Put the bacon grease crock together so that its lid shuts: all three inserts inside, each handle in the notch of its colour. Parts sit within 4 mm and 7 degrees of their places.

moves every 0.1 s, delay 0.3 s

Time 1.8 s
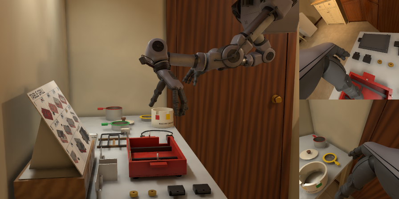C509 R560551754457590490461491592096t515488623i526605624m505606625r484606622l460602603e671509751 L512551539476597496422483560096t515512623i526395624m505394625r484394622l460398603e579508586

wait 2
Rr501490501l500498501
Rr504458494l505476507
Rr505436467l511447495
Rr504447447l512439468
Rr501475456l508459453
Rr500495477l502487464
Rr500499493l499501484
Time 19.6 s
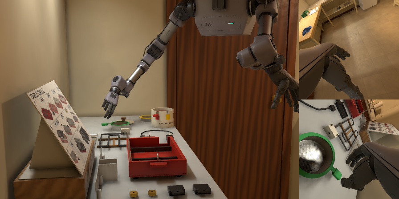C509 R436594723454588493515500401040t515519624i523574625m505574625r489540566l473538559e508503779 L619551534489597478405483473096t515512623i526395624m505394625r484394622l460398603e622508616

R497508500t500503500
R495517499t501510499i500495499m500495499r500500498l500500499
R495522498t500500501i500499500m500499500r500500501l500499500
R495522499t500506499i500496499m500496499r500500499
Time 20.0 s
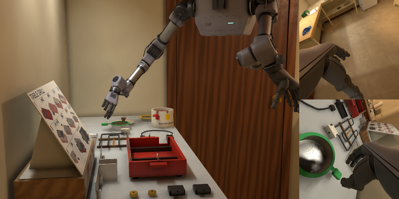C509 R436594723454588493515500401040t515520624i523574625m505574625r489540566l473538559e508503779 L619551534489597478405483473096t515512623i526395624m505394625r484394622l460398603e622508616

R496518500t499498500i500500501m500499500r500500501
R497513500t500503500i500497500m500496500
R498508499t500502501i500497501m500496501r500500501
R499505500i500495500
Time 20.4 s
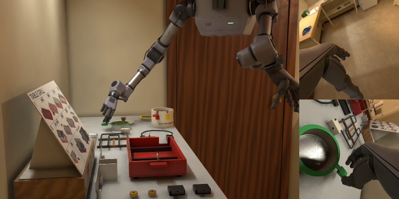C509 R434602722454588493515500401032t515524624i523571625m505571625r489540566l473537559e508510771 L619551534489597478405483473096t515512623i526395624m505394625r484394622l460398603e622508616

Rt500504500i500495500m500495500
Rt500505500i499494500m500494500
Rt500505500i499494500m500494500
Rt500499500i499494500m500500499
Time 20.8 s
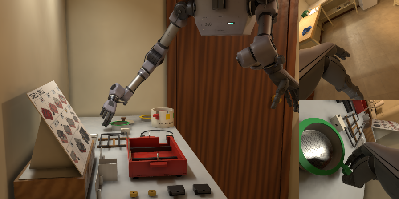C509 R433606722454588493515500401026t515527624i522568626m505567625r489540566l473537559e508513765 L619551534489597478405483473096t515512623i526395624m505394625r484394622l460398603e622508616

Rt501513496i500494498m500494497r500500499l500501499
Rt503528489i499488495m500488494r500500497l500500498
Rt505538483i499484493m500483492l500500497
Ri499483493r500500497
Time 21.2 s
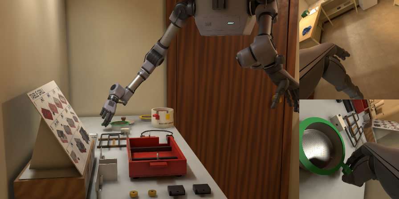C509 R433606722454588493515500401019t515528625i522562626m505562626r489540566l473537559e508513765 L619551534489597478405483473096t515512623i526395624m505394625r484394622l460398603e622508616

R500499500i499482493m500483492r500500497l500500498
R499494501t504535484l500500498
R500488502500499500500r500500497l500500498
R504478502500495500500
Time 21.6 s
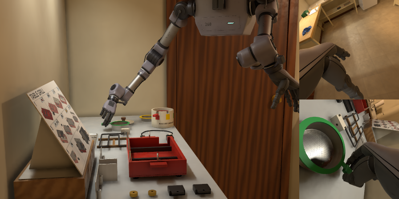C509 R433606722454588493515500401016t515531624i522562625m505562625r489540563l473537556e508513765 L619551534489597478405483473096t515512623i526395624m505394625r484394622l460398603e622508616

R512471501501489499500r500501497l500501498
R524471502501479498500
R534476503501471497500
R540482504500467497500r500501498l500501498
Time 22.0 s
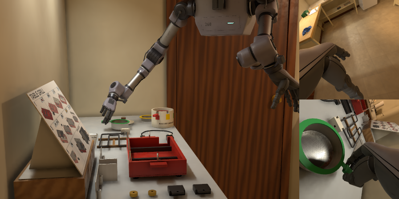C509 R433603723454588493516500401016t514531624i522562625m505562625r489540560l473537555e508510770 L619551534489597478405483473096t515512623i526395624m505394625r484394622l460398603e622508616

R540485505500466497500
R540486506501466497500
R539486506501466498500t505535484r500501499l500501499
R538485506501466498500
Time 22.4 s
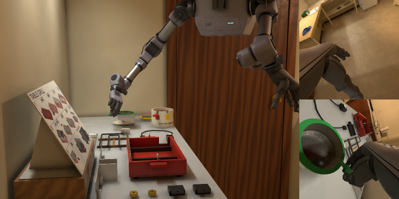C509 R446592723461590478550501414016t514531624i522562625m505562625r488541557l473538553e505499782 L619551534489597478405483473096t515512623i526395624m505394625r484394622l460398603e622508616

R538486505501465499500
R537487505501466499500
R538487504500465499500
R538488505500466499500
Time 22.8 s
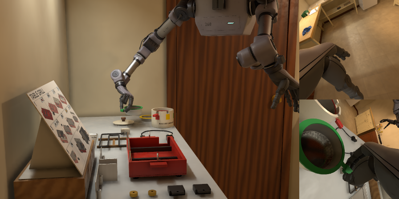C509 R463586725477591465584500446016t514531624i522562625m505562625r488542556l472540551e501491786 L619551534489597478405483473096t515512623i526395624m505394625r484394622l460398603e622508616

R538488505500465499500
R538489506501466499500
R539490506501466499500
R540492507500466499500
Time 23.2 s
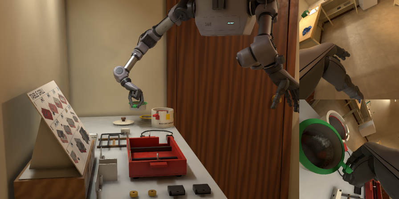C509 R479580727496591459600501491016t514531624i522562625m505562625r488543556l472540551e498485787 L619551534489597478405483473096t515512623i526395624m505394625r484394622l460398603e622508616

R541493508500466498500
R542494509500466498500
R543494510500467499500
R544495510500467499500
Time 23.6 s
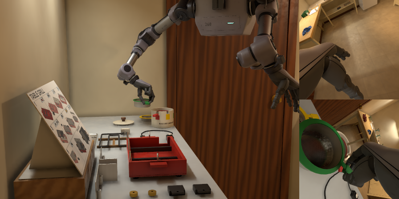C509 R496576729516591462592500538016t514531624i522562625m505562625r488543556l472540551e496482787 L619551534489597478405483473096t515512623i526395624m505394625r484394622l460398603e622508616

R544497511500468500500
R545498511500468500500
R544499512500469500500
R539501510500473500500
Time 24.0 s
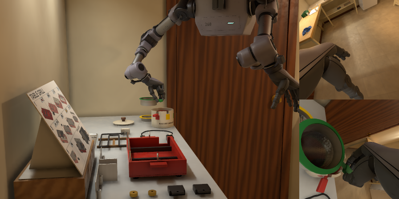C509 R514574734532591473565499576016t514531624i522562625m505562625r488543556l472540551e501486788 L619551534489597478405483473096t515512623i526395624m505394625r484394622l460398603e622508616

R534504509501479500500
R522507506501487500500
R513509503501492500500
R505506501t506535484i498481492
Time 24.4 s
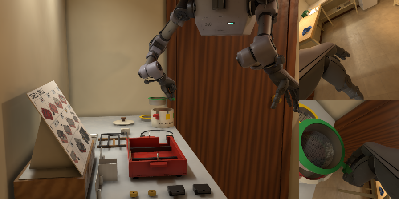C509 R530573739540591486532501595016t514531624i522562625m505562625r488543556l472540551e515497790 L619551534489597478405483473096t515512623i526395624m505394625r484394622l460398603e622508616

hold
hold
hold
R499504500500499499500
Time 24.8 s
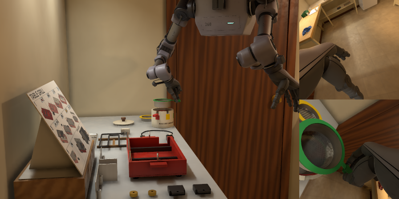C509 R539576741542591494515500599016t515531624i522562625m505562625r488543556l472540551e526502790 L619551534489597478405483473096t515512623i526395624m505394625r484394622l460398603e622508616

R499508500500498499500
R499510500
R500511501501499500500
R500516501
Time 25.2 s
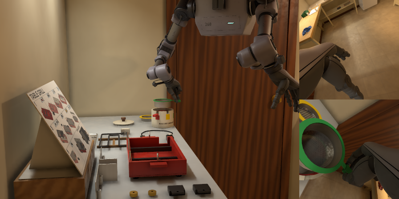C509 R539577741542591494514500599016t515531624i522562625m505561625r488543556l472540551e526503790 L619551534489597478405483473096t515512623i526395624m505394625r484394622l460398603e622508616

R500522500
R500525499
R500523500
R500518500
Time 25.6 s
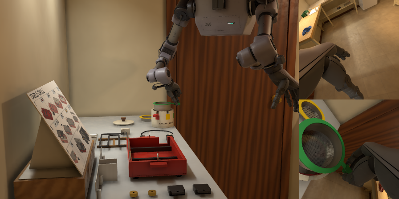C509 R538582742543590496513499599016t515531624i522562625m505561625r488543556l472540551e529506788 L619551534489597478405483473096t515512623i526395624m505394625r484394622l460398603e622508616

R500513500
R500508500
R500506500
hold
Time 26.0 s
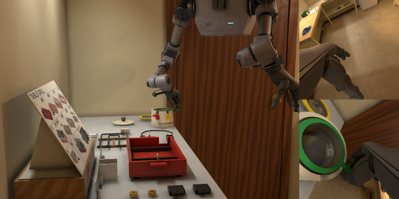C509 R539590742543590496513499599016t515531624i522562625m505561625r488543556l472540551e534510785 L619551534489597478405483473096t515512623i526395624m505394625r484394622l460398603e622508616

hold
hold
Rt503527490i499486495m500487495
Rt501509498i500495499m500496499
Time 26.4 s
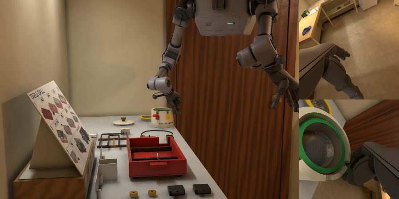C509 R539594742543590496513499599016t515531624i522562625m505561625r488543556l472540551e535511784 L619551534489597478405483473096t515512623i526395624m505394625r484394622l460398603e622508616

Rt500499500i500501500m500501500
hold
Ri500501500
Rt500500499i500501500m500501500
Rt500498500i500503500m500503500
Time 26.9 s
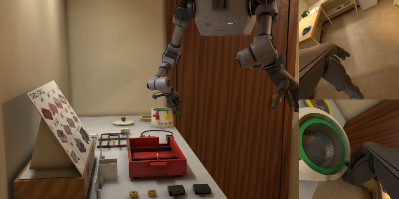C509 R538594742543590496513499599019t515529624i522563626m505563625r488543556l472540551e535511784 L619551534489597478405483473096t515512623i526395624m505394625r484394622l460398603e622508616

Rt500494500i501507500m500507500r500499503l500499502
Rt500494500m500507500r500498506l501498505
Rt500496500m500504500r500498508l501498507
Rt500499500
Rr500500504l500500504
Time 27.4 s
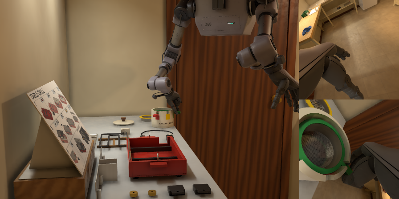C509 R538594742543590496513499599028t515525624i522568626m505568625r488542557l472539552e535511784 L619551534489597478405483473096t515512623i526395624m505394625r484394622l460398603e622508616

Rr500500503
hold
hold
R500493500t500497500i500503499m500504500
R501485501
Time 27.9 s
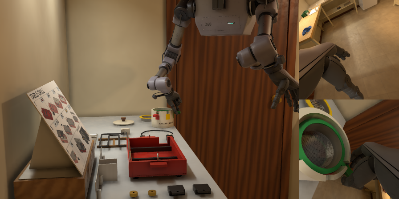C509 R538594742543590496513499599033t515523624i523571626m505570625r489540565l473538559e535511784 L619551534489597478405483473096t515512623i526395624m505394625r484394622l460398603e622508616

R501474510t500497500i500503500
R500470522500499498500
R491476540501497498500
R481486554501495499500
R471496558500494501500
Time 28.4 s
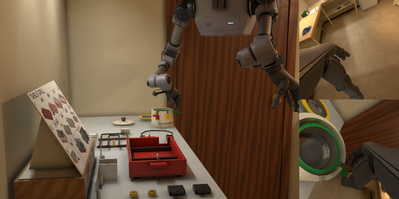C509 R539588743542590496513499599039t515520624i523573625m505574625r489540566l473538559e532508787 L619551534489597478405483473096t515512623i526395624m505394625r484394622l460398603e622508616

R464502555500493502500
R460510552500493505500
R462518549500493506500
R469526542499494506500
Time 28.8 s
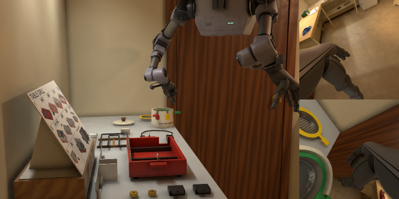C509 R532582762543590499506498600040t515520624i523574626m505574625r489540566l473538559e516488797 L619551534489597478405483473096t515512623i526395624m505394625r484394622l460398603e622508616

R480529530498496505500
R491527518
R499520507
R502512501
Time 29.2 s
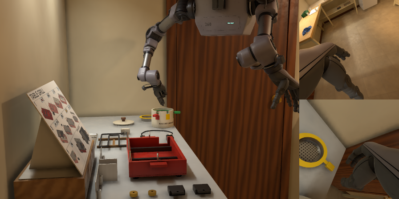C509 R518587780538593502498498600040t515520624i523574626m505574625r489540566l473538559e508478798 L619551534489597478405483473096t515512623i526395624m505394625r484394622l460398603e622508616

hold
hold
hold
R502508500t500502500i500498500m500498500
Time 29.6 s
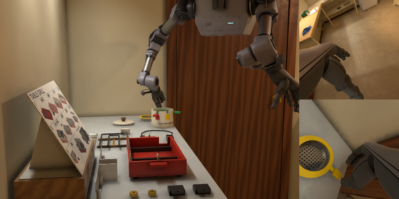C509 R515597787535594501496500600040t515520624i523574626m505574625r489540566l473538559e514483799 L619551534489597478405483473096t515512623i526395624m505394625r484394622l460398603e622508616

R503518500t500504500m500499500
R505523499t501509499i500495499m500496499r500500498l500500499
R504522499t500502500i500497500m500498500r500499500l500500501
R503518500t500503500i500495500m500496500
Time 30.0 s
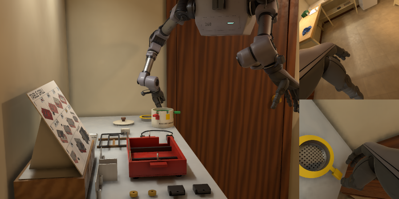C509 R515598787534594502495500600039t515520624i523574626m505574625r489540566l473538559e515484799 L619551534489597478405483473096t515512623i526395624m505394625r484394622l460398603e622508616

R503513500t500502501i500496501m500496501r500500501l500500501
R502508500i500495500m500496500
R500505500t500504500i499494500m500495500
R500502500t500505500i499493500m500495500
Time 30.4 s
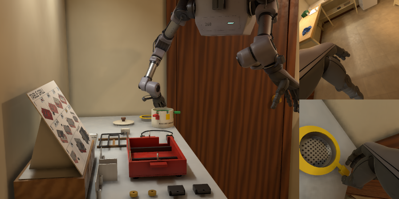C509 R516607787535594502496500600030t515525624i522570625m505571625r489540566l473538560e521493796 L619551534489597478405483473096t515512623i526395624m505394625r484394622l460398603e622508616

Rt500505500i499494500m500495500
Rt500499500i500499499m500495500
Rm500495500
Rt501516495i499490497m500495497r500500499l500500499
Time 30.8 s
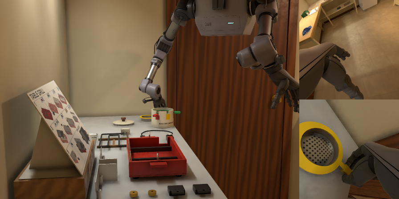C509 R517610787535594502496500600021t515529625i522563626m505565625r489540566l473538560e523495795 L619551534489597478405483473096t515512623i526395624m505394625r484394622l460398603e622508616

Rt503531489i499484495m500490495r500500497l500500497
Rt504540482i498479493m500486492
Rt505538483i498479492r500500497
R500499500m500485492r500500497l500500498
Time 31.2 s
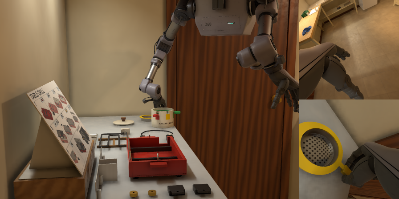C509 R517609787535594502496500600019t515527625i522561625m505561626r489540566l473538560e523495795 L619551534489597478405483473096t515512623i526395624m505394625r484394622l460398603e622508616

R500494500l500500498
R499486499r500500497l500500498
R499475497500503501500r500501497l500500498
R500465492500506502500
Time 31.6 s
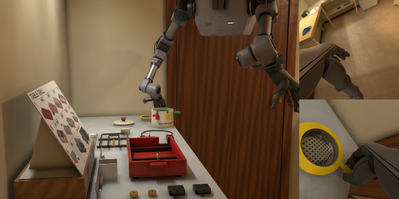C509 R517609787534594502496500600016t514530624i522561626m505562625r489540563l473538557e523495795 L619551534489597478405483473096t515512623i526395624m505394625r484394622l460398603e622508616

R504457482500512502500m500485493r500501497l500501498
R509456471501518502500
R512458461501523501500
R512464456501526500500i498478491r500501499l500501498
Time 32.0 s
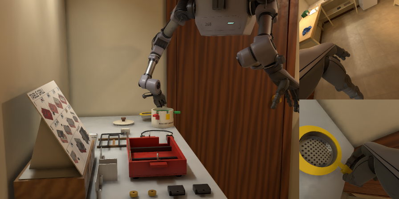C509 R517600785533594500499500600016t514531624i522561626m505561625r488541559l473538554e517487798 L619551534489597478405483473096t515512623i526395624m505394625r484394622l460398603e622508616

R511472451500528500500
R510479448499529500500
R509485445499529500500
R508489445499529500500
